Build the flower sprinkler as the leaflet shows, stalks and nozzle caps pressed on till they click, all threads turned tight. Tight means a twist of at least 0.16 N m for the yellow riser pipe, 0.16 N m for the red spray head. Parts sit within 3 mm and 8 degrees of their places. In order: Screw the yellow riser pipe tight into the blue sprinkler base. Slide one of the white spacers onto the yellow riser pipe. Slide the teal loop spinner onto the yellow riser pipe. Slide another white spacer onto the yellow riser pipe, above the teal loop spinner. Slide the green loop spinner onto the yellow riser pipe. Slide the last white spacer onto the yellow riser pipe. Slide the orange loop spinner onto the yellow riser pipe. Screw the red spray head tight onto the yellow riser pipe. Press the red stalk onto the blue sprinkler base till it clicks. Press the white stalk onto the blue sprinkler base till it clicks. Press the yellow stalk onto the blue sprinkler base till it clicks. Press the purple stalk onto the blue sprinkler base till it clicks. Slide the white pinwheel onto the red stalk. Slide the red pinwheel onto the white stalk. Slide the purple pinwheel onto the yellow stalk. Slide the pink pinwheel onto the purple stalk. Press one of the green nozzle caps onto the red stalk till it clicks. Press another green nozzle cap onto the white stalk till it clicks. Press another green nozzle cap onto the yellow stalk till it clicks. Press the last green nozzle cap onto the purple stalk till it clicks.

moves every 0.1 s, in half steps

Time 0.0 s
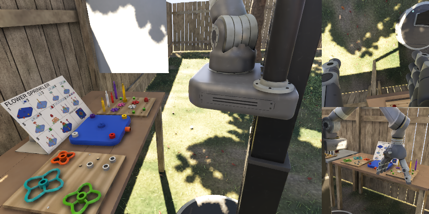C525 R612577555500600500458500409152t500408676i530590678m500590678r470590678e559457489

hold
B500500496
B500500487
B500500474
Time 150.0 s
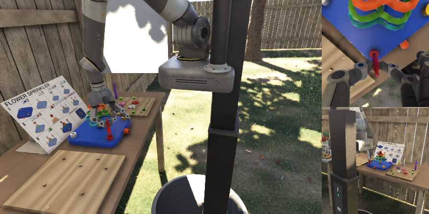C525 R433612449503600502582496557010t500483675i530599675m500517677r470599675e471458416

R494504498501500496500
R496504499
R498506499
R500508500
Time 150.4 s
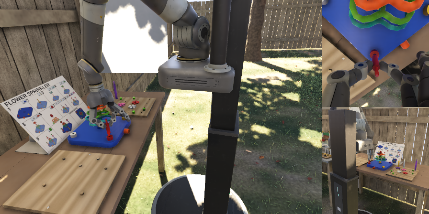C525 R432613449505600503582495557010t500483675i530599675m500517677r470599675e470460414

R500510500
R500510500
R502510501
R502510501
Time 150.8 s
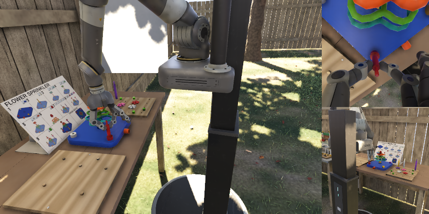C525 R432616449505600503582495557010t500483675i530599675m500517677r470599675e468462414

R500512500
R498512499
R500510500
R500510500
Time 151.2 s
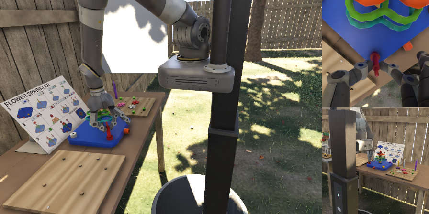C525 R432618449505600503582495557010t500484675i530599675m500517677r470599675e467463415

R500514500
R500520500
R500524500
R498500499
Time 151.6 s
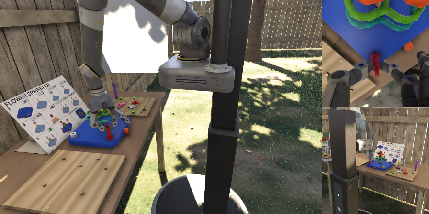C525 R432618448504600503582495557010t500485674i530599675m500517677r470599675e466464415

R500500500
hold
hold
hold
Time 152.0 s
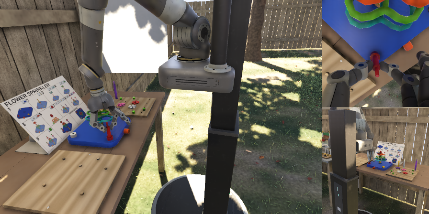C525 R432618448505600503582495557010t500484674i530599675m500517677r470599675e467464415

hold
R499498502
R499496502
R500496500
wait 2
R499498502t500513495m500478491
R499500502t500500499m500499500
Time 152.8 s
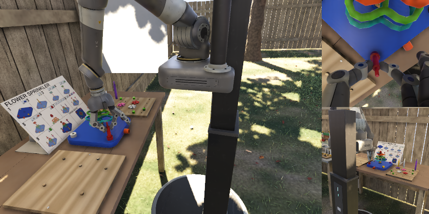C525 R432618449505600503582495557011t500483675i530599675m500517677r470599675e467463415

Rt500499500m500501500
R500498500t500498500m500502500
R500486500t500497500m500503500
R500470500t500491500i500507496m500507500r500507496
R502440501t500488501i500514491m500510500r500515491
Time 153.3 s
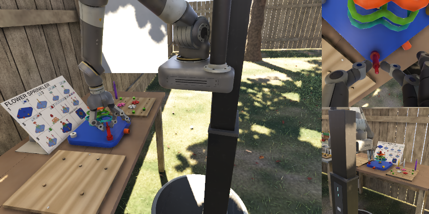C525 R432614449504600503582495557020t500479675i530600674m500522678r470600674e469461415

R502414501i500515491m500507500r500515490
R502396501i500514490r500512491
R502396501i500513490r500510492
R498416506r500510492
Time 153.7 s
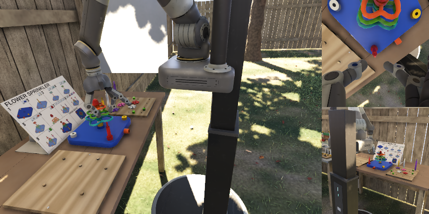C525 R432593449504600502582495557036t500470676i530618662m500529678r470617663e483448415

R495438519i500506495
R487458548
R480470580
R473480605i500501499r500501499
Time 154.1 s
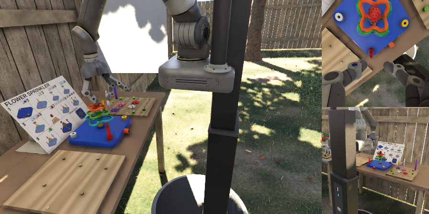C525 R430583456504600503582495557037t500469676i530624658m500529678r470624658e485443421

R469488620498500501500
R470496624
R470500624499500502500
R470504624i500502498
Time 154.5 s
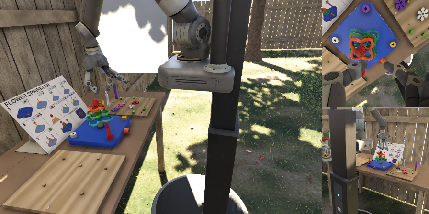C525 R424581483504600501582496557037t500469676i530623658m500529678r470624657e473445435

R470508623501500502500
R470514623501500504500
R470518623
R471526621
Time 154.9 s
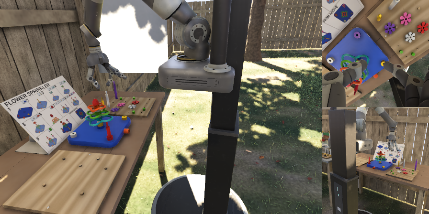C525 R416584514503600501582497557037t500469676i530623659m500529678r470624657e461453451

R469532620499500504500
R470540616
R473550613
R474564603
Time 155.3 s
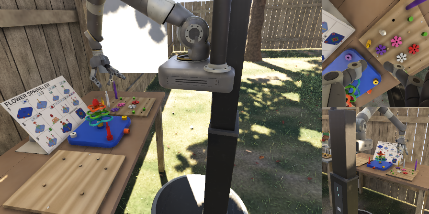C525 R410593540502600500582498558037t500469676i530623659m500529678r470624657e451467471

R476580587501502504500
R483588560
R491586531
R495566509
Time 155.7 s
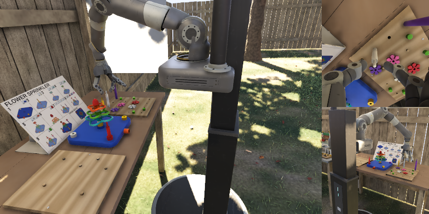C525 R407611554501600499582499557037t500469676i530623659m500529678r470625657e446484485

R498540499501500502500
R501518498
hold
hold
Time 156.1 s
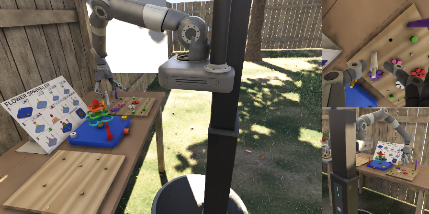C525 R406617554500600500582500557037t500469676i530623659m500529678r470625657e445487487

R499500498
hold
hold
R500514500t500505500i500502498m500495500
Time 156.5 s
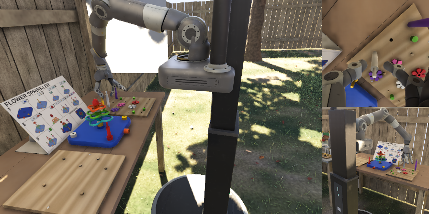C525 R406617554500600500582500557036t500469676i530623659m500529678r470625657e445487486

R500530500
R500536500t500505500m500495500
R500532500t500505500m500495500
R500522500t500505500m500495500
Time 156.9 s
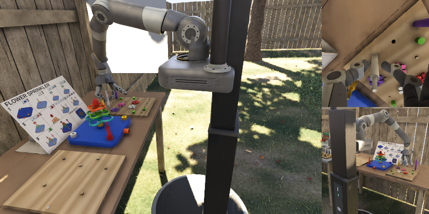C525 R406625554500600500582500557024t500475676i530622659m500522678r470625657e444492488

R500514500t500505500m500495500
Rt500505500m500495500
Rt500505500m500495500
Rt500505500m500495500
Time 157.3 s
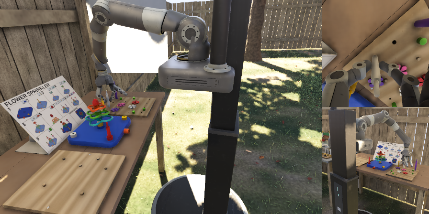C525 R406626554500600500582500557014t500480676i530622659m500518678r470625657e444493488

Rt500505498i500502498m500493497
Rt500514493i500499500m500477489r500494505
Rt500524488i500496503m500464480r500493506
Rt500526487i500493505m500460477r500493506
